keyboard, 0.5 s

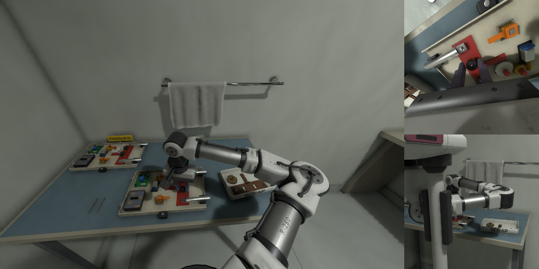R -79 485 330, 1 100 0, -99 1 17, 29. Base. Camera 521, 0 56 83, 100 0 0

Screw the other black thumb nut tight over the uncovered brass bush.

> q8 x17
